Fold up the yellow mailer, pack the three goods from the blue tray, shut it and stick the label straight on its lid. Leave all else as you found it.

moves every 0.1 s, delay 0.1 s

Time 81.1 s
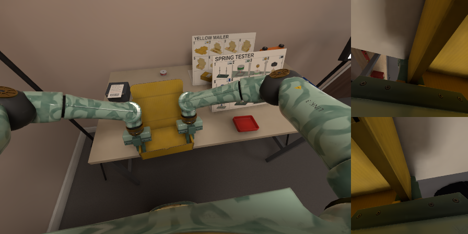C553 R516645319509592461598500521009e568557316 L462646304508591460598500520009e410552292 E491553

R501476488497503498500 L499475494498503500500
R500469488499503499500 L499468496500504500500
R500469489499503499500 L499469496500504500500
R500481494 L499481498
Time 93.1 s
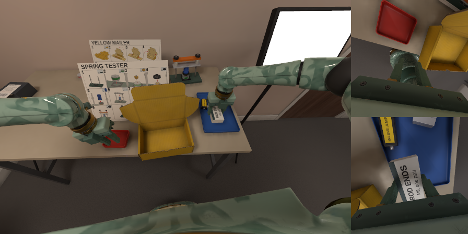C553 R549627352499600501600501506054e598543308 L439619305524597504596476516030e375533263 E491553

R482481456499495500500
R462493456499494500500
R450500463499494499500
R444501471500496500500
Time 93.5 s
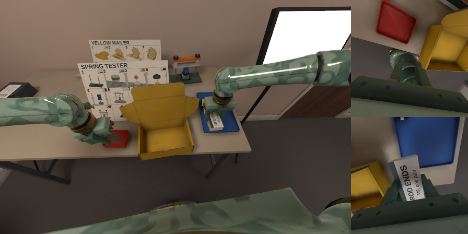C553 R538620334500600500599500513054e601537306 L439619305523597504596476516030e375533264 E491553

R441502479500498500500
R439502485e445499520
R437502488500499501500e442500516
R437502490
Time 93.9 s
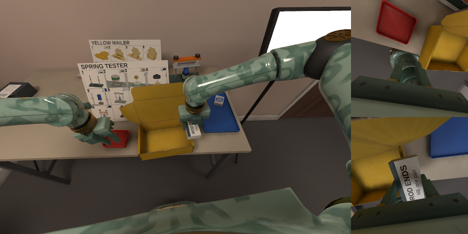C553 R513621325501600500599499516054e581536315 L439619305523597504596476516030e375533264 E491553

R437502490
R436502490
R437502490
R442502491
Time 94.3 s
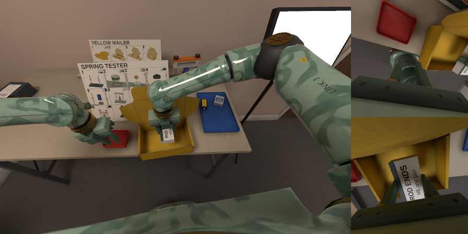C553 R485623320500600499599500517054e555538318 L439619305523597504596476516030e375533264 E491553

R463500494
hold
R500499500
hold
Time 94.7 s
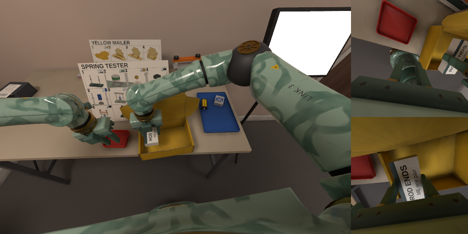C553 R473623318500600500599500516054e540541316 L439619305523597504596476516030e375533264 E491553

hold
hold
R500518501
R501536502
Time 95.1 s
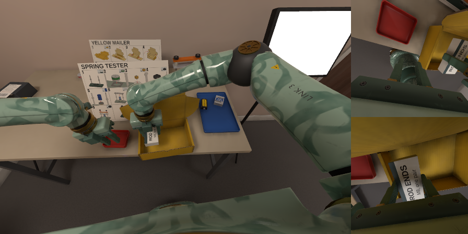C553 R472624318499600500599501517054e540541316 L439619305524597504596476516030e375533264 E491553

R501543501
R500541501
R500531500501500500500
R500519500
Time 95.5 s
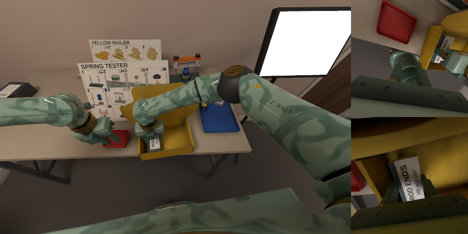C553 R473642319500600499599500516054e537553313 L439619305523597504596476516030e375533263 E491553

R500509500
hold
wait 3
R501500499
hold
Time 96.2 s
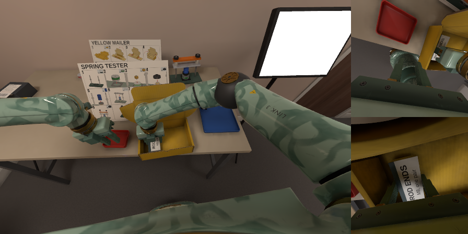C553 R472646319500600500599500516054e537557312 L439619305524597504596476516030e375533263 E491553

hold
hold
R501501499500499500511
hold
hold
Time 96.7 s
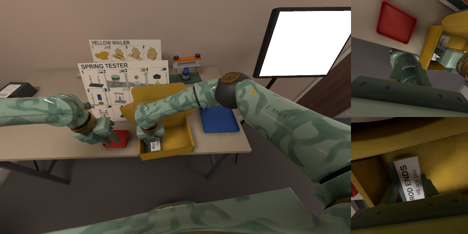C553 R473646319500600500599501517065e537557313 L439619305524597504596476516030e375533264 E491553

R500499500
R500484500
R500459500
R505445501501501500500
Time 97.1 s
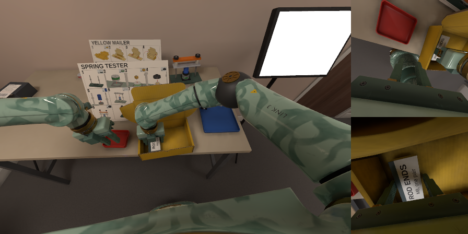C553 R473643319500600500599500517065e537556313 L439619305524597504596476516030e375533263 E491553

R514445502502501500500
R529458504505500500500
R548480507507500500500
R561494509509500501496
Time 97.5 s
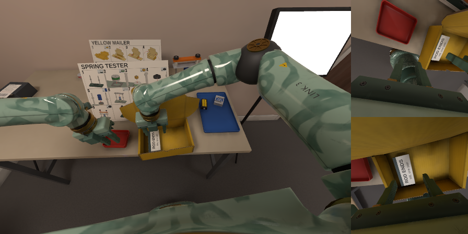C553 R479622320499600505599500517065e547539317 L439619305524597504596476516030e375533264 E491553

R565499510510500502500
R565499509510500501500
R564498508509500501500
R563499510509501501500
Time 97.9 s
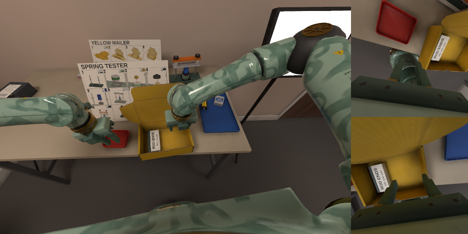C553 R509620325496598521599501517061e580534315 L439619305524597504596476516030e375533263 E491553

R563499514509502501500
R560499521507504500500e553499474
R554500530504507500500e541505475
R546501541503509499500e531510480
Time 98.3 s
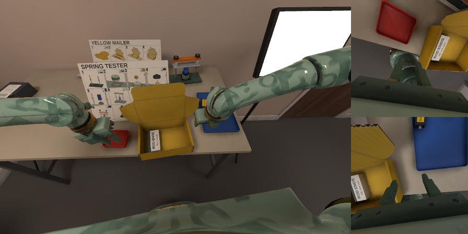C553 R535620333495595532599501513061e604535305 L439619305524597504596476516030e375533264 E491553

R535503551501510499500
R519503558500510499500
R503504561501508500500
R491505561501507500504
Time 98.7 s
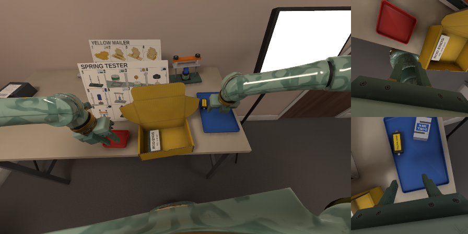C553 R548621353500594533600500500061e605537304 L439619305523597504596476516030e375533263 E491553

R484506560501506500500
R484513550501505500500
R489526531
R493526514e478517506
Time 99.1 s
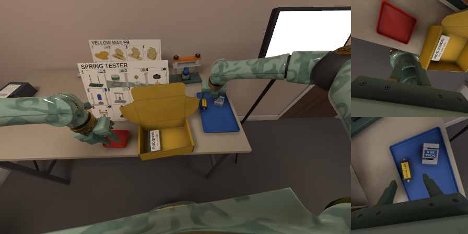C553 R543625378503594533600500491065e588543313 L439619305523597504596476516030e375533263 E491553

R497514504
hold
hold
hold
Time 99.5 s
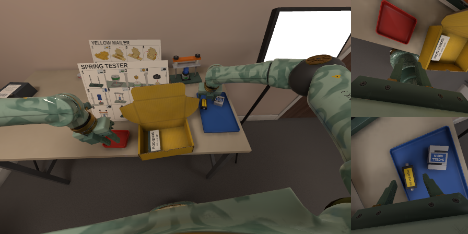C553 R542632382503594534600500490065e582548314 L439619305523597504596476516030e375533264 E491553

hold
R499499500
hold
R499499500
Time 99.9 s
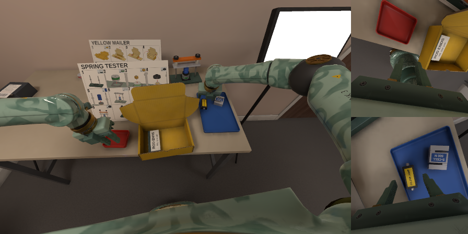C553 R541632382503594534600500490065e582548314 L439619305523597504596476516030e375533264 E491553

hold
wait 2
R500509501495502500491
R500518503491504501500
R499520502
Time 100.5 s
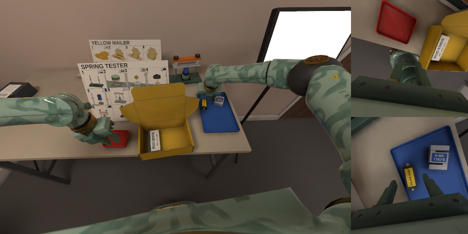C553 R541634383504595531599500489065e580549315 L439619305523597504596476516030e375533264 E491553

R500517500
R501512499500500500500
R500509499
hold
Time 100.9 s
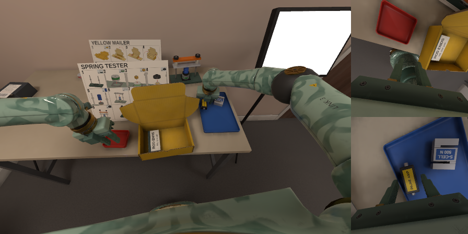C553 R541642383503597525599500487056e574556315 L439619305523597504596476516030e375533264 E491553

R500501500
hold
R501500499500500500471
hold
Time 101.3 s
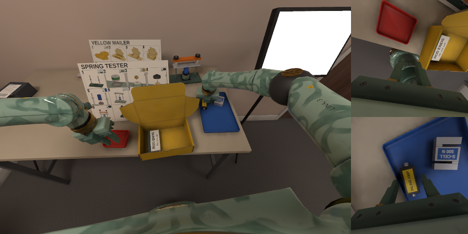C553 R541643383503597526599500487056e574557315 L439619305523597504596476516030e375533264 E491553

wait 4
R500499500500500500490
R500498500
R500489500
R500476499
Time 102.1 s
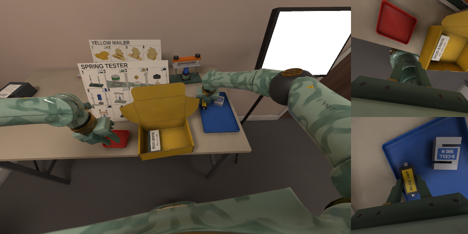C553 R541643383503597525599500487035e574556315 L439619305523597504596476516030e375533263 E491553

R501457496
R503445489500499500500e526461498
R509454468499497500500e539461490
R516474447499495500500e549472481
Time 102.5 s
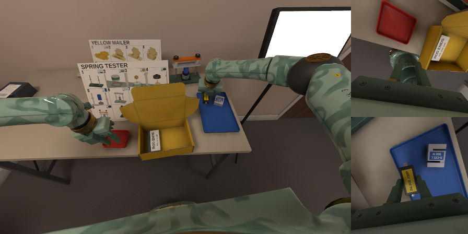C553 R542626381503596527599500487035e583545314 L439619305524597504596476516030e375533263 E491553

R516487437499493500500e549482476
R511494433498492500500e541488476
R496496434498491500500
R479497438499489500500
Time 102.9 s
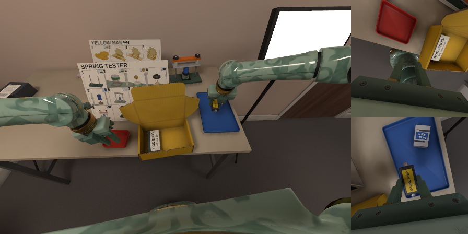C553 R548618356501596527600500497035e603535305 L439619305524597504596476516030e375533263 E491553

R463499447499489500500
R451501456499490500500
R441502468499493500500
R436503478500496500500
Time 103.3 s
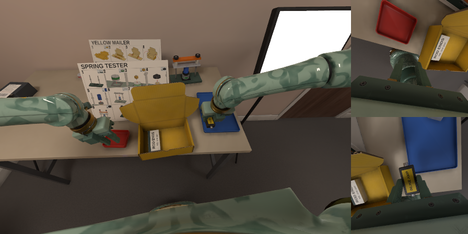C553 R533617332496596526599500513035e600534307 L439619305523597504596476516030e375533263 E491553

R433503484500498500500
R432503487
R434503489
R438503490
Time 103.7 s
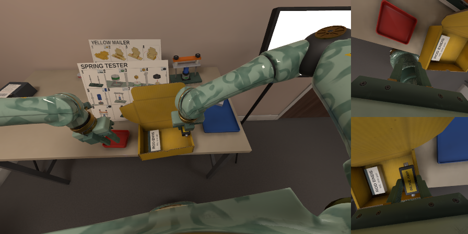C553 R505619324496597525599499516035e572535317 L439619305523597504596476516030e375533263 E491553

R460502493
hold
R500499500
hold
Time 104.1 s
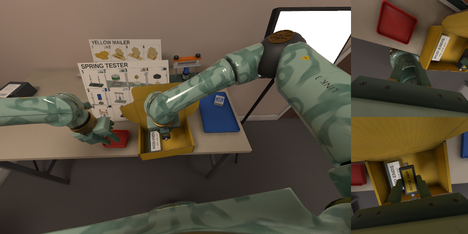C553 R488620321496597525599500517035e555537318 L439619305524597504596476516030e375533263 E491553

R500499500
L499500499
R500509501
R501527501
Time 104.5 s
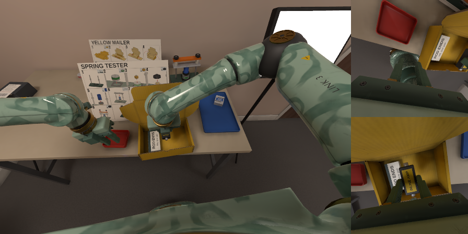C553 R488620321496597525599500517035e555538318 L439619305524597504596476516030e375533263 E491553

R501540501
R500543501
R500536501
R500525500
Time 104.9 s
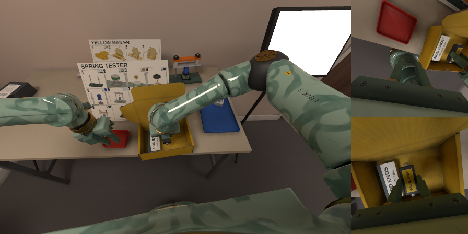C553 R487635322496597525599500516035e553548317 L439619305523597504596476516030e375533263 E491553

R501513500e497507498
R501505500
hold
R500500499
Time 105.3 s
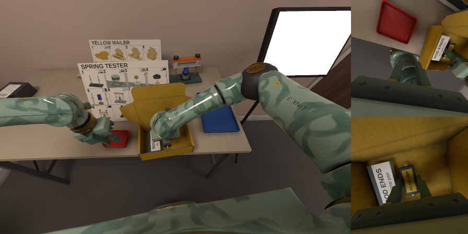C553 R487643322496597525599500516035e552553316 L439619305523597504596476516030e375533263 E491553

hold
hold
R500499499500500500511
hold
hold
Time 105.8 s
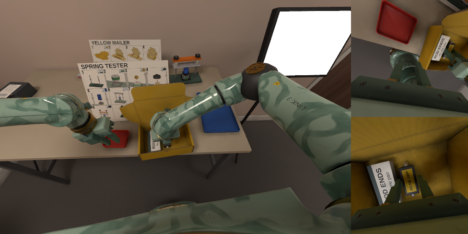C553 R487643322496597525599500516046e552553316 L439619305524597504596476516030e375533263 E491553

hold
R500495500
R500471500
R502446500
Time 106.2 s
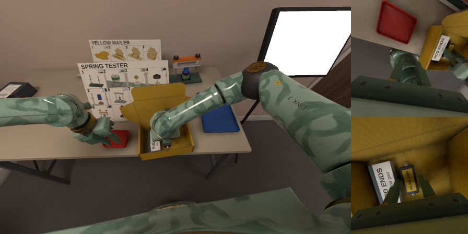C553 R487637322496597525599500516046e553550317 L439619305524597504596476516030e375533263 E491553

R513443502501500500500
R528453504503500500500
R547475507504500500500
R561493508504500500532
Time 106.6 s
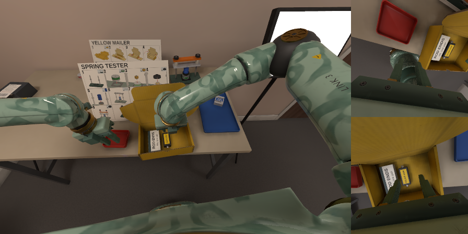C553 R496619323495596529599500517046e561537318 L439619305524597504596476516030e375533263 E491553

R568501509505500501500
R569502511506501501500
R567503516505505500500
R562503524503509499500
